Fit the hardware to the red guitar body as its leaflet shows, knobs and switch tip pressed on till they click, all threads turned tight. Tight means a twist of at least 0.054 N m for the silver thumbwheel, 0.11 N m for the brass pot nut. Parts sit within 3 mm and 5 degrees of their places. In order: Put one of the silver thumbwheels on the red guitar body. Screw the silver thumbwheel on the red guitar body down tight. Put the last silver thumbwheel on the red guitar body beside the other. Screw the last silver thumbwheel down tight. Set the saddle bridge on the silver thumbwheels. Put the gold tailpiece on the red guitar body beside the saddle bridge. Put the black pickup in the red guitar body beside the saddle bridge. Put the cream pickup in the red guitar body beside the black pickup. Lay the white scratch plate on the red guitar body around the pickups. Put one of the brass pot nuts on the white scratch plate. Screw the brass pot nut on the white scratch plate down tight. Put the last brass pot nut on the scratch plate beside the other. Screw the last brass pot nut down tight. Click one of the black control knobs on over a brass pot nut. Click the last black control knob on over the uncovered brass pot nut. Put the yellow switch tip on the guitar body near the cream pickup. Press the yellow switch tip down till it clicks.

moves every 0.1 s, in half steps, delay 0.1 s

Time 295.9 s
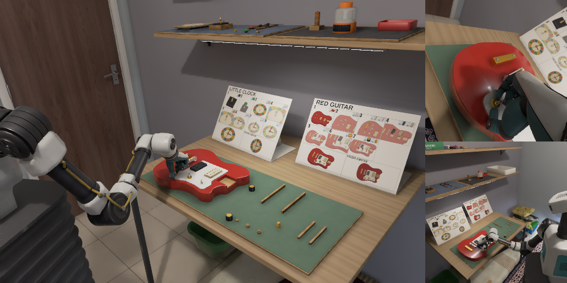C525 R452670541501600499512501599010t518529606i518565608m506543574r490541565l478539559e420642444

R503502499499390502500t500504500i500496500
R501502496499394502500t500505500i500495500
R501502496499398502500i500495500
R499500496501416503500t500503500i500500499
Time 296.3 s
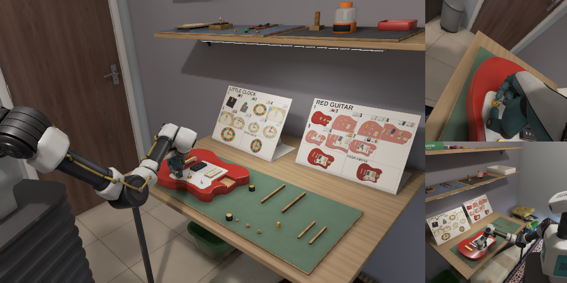C525 R452670541501600499437501578006t518531606i518562608m506543574r490541566l478539559e432632453

R500500494501454503500t500500499i501497498
Rt500504497i501493496m500500498r500500498l501500498
Rt501507495i502490495m500500497r500500497
R502502494500500500500m500500497l501501497
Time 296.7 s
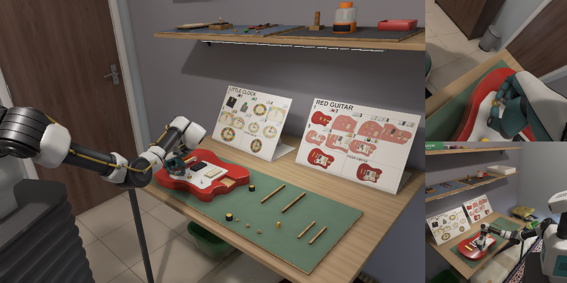C525 R452670541500600500412500548004t518533606i518561607m506543573r490541565l478539559e434624463

Rt501508496i502489495m500500497r500500497
R502502494t501508497m500500497r500500497l501501498
R502502494500516500500t501512495i502486493m500500497l500500498
R504504495498552499500t501514494i503485492m500500497r500500497l500500498
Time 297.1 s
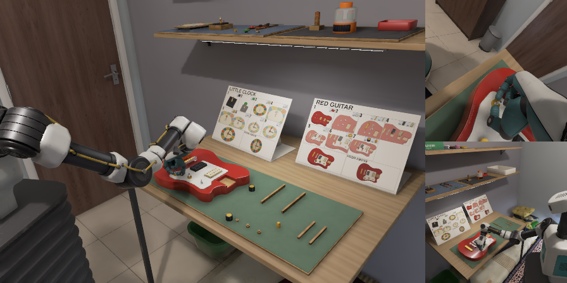C525 R452670541500600500412500548004t518533606i518561608m506543569r490541561l479540556e434624464

R506504496498586499500t501515493i503484491m500500497l500500498
R504504495501600498500m500500497r500501497l500501498
R504504495503598499500m500500497l500501498
R502506494502588501500
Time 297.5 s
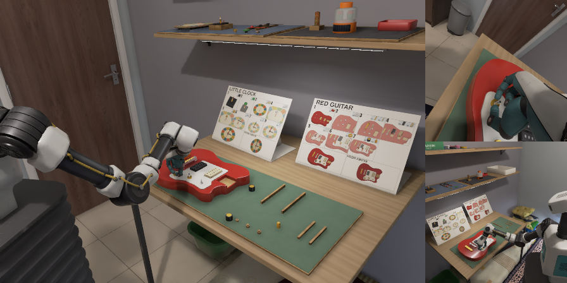C525 R452670541501600499447502585004t518533606i520561608m506543565r490541559l479540553e432633451

R502506494502576501500m500501499r499501498l500501498
R502506494500572500500
R501506496500574500500
R503506497500574500500t502515492i500483490m500501499r500501500
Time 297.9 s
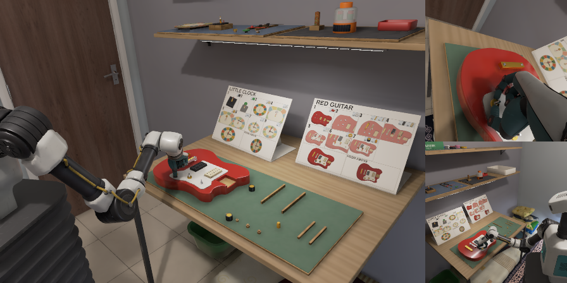C525 R452670541500600499503501600004t517533607i521561609m506544564r490542556l478542551e422641444

R504506495501574498500
R504506495501576498500
R506506494500574500500t506515492
R506506494500574500500
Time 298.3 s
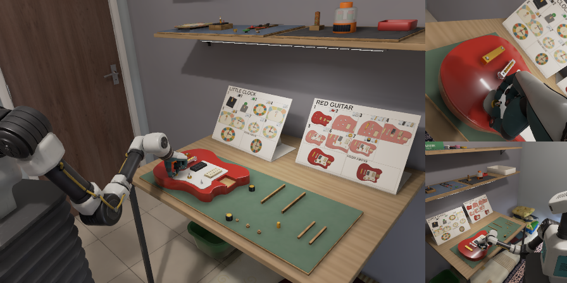C525 R452669541500600500554500584005t513533607i519560609m506545563r490543556l478542551e409644447

R507506492499568497500
R508506490499552497500
R509504488498536499500
R507504488500528500500
